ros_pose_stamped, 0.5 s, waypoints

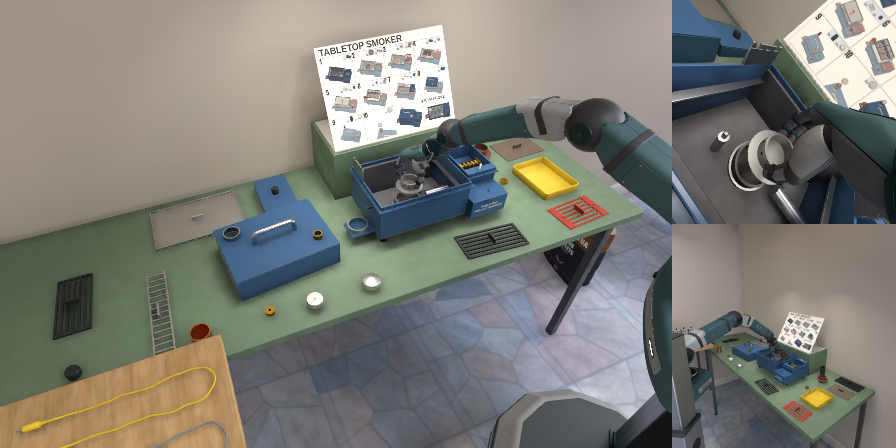R 730 -335 129, -1 0 -100, 89 -46 0, 46, tips 15 16 124, 23 76 125, 5 76 125. Base. Camera 464 703 960, 32 -65 -69, -91 -42 -3
pose: {position: {x: 0.7298, y: -0.3350, z: 0.1288}, orientation: {x: -0.855, y: -0.518, z: 0.002, w: 0.001}}
gripper: {position: 0.0459}
thumb: {thumb_x: 0.0153, thumb_y: 0.0155, thumb_z: 0.1244}
index: {index_x: 0.0234, index_y: 0.0765, index_z: 0.1253}
middle: {middle_x: 0.0053, middle_y: 0.0764, middle_z: 0.1252}
base: {forward: 0.0000, left: 0.0000, turn_left: 0.000}

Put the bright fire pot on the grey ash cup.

pose: {position: {x: 0.7291, y: -0.3352, z: 0.1120}, orientation: {x: -0.854, y: -0.520, z: 0.000, w: -0.001}}
gripper: {position: 0.0313}
thumb: {thumb_x: 0.0177, thumb_y: 0.0467, thumb_z: 0.1163}
index: {index_x: 0.0218, index_y: 0.0607, index_z: 0.1223}
middle: {middle_x: 0.0054, middle_y: 0.0599, middle_z: 0.1202}
base: {forward: -0.0002, left: 0.0000, turn_left: 0.000}
